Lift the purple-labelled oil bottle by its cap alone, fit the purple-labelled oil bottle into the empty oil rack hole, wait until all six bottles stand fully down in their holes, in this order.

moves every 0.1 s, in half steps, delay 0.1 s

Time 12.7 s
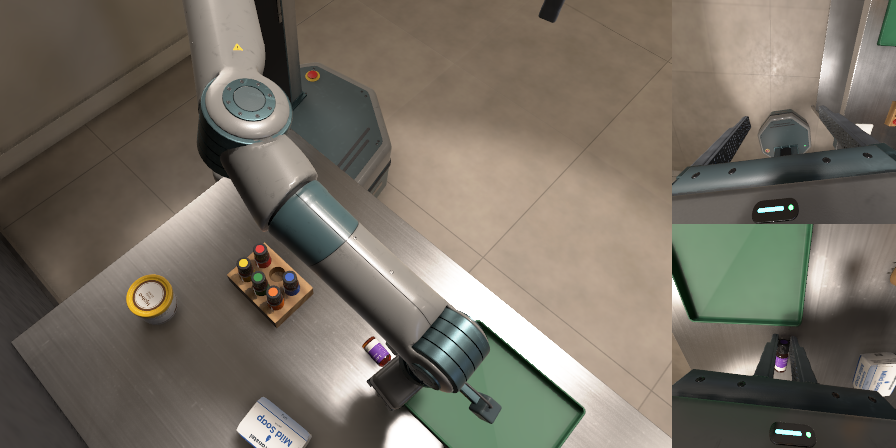C561 R521709298489598514422501437021e471626351 L581632417500600500445500416128e596576500

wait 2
R498488504
R498476504496502500500
R498460502486506497500
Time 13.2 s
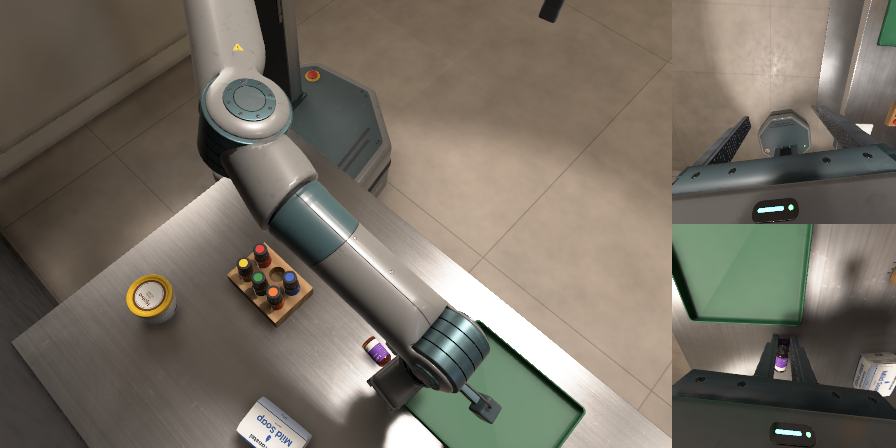C561 R521709298489598514422501437021e471626351 L581632417500600500445500416128e596576500

R496448504474510495500
R496438504464514490500
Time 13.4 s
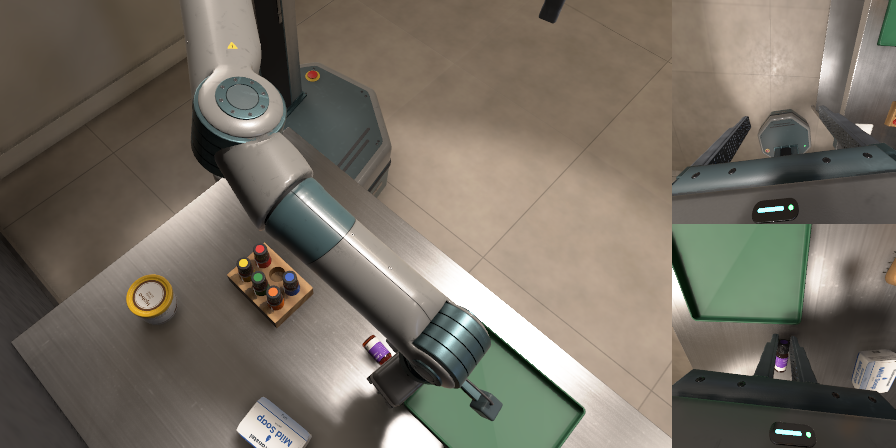C561 R521707298490599512422499438021e468624351 L581632417500600500445500416128e596576500

R496432508461516486500
R498432508459516486500e410458497
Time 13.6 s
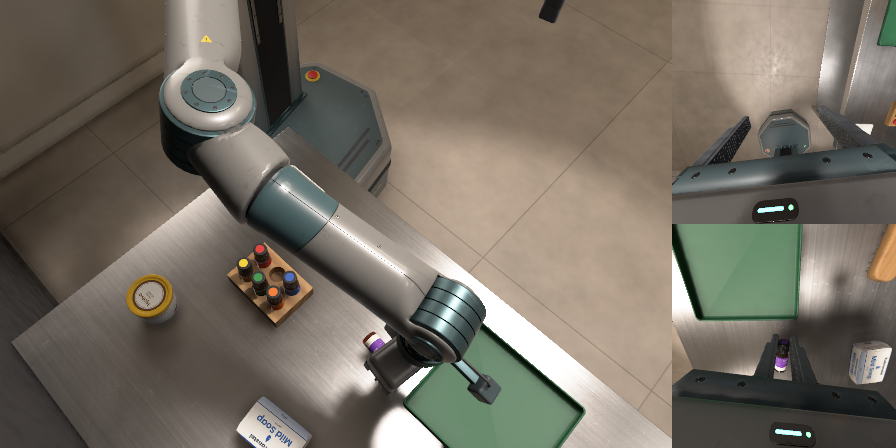C561 R520701298493600499419493442021e454617349 L581632417500600500445500416128e596576500

R498438508459518486500
R496454508459518486500
